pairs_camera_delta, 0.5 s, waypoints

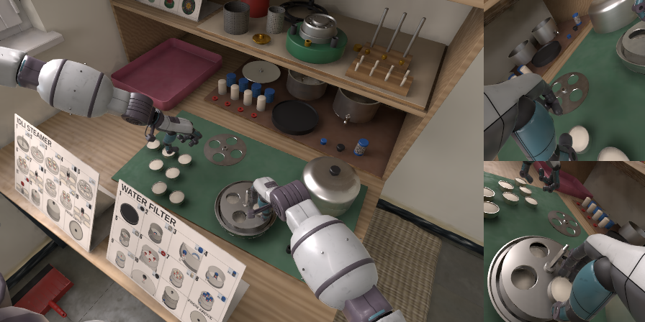R 64 152 956, -5 63 77, -22 -76 61, 46, tips 21 23 153, 34 89 155, 9 89 154. L -220 -49 1097, -4 62 78, -87 36 -33, 22, tips 25 -28 133, 25 -88 135, 8 -54 93. Base. Camera 926, 3 -63 -77

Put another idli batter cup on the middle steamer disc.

R: position x=+1 y=+1 z=+2 rotation rx=-0.3 ry=+0.3 rz=-0.3 grip=-15 thumb thumb_x=+1 thumb_y=+15 thumb_z=-2 index index_x=-1 index_y=-9 index_z=-2 middle middle_x=+0 middle_y=-7 middle_z=-2 | L: position x=+0 y=+0 z=+0 grip=-1 thumb thumb_x=+0 thumb_y=+0 thumb_z=+0 index index_x=+0 index_y=+0 index_z=+0 middle middle_x=+0 middle_y=+0 middle_z=+0 | base forward=+0 left=+0 turn_left=+0.0
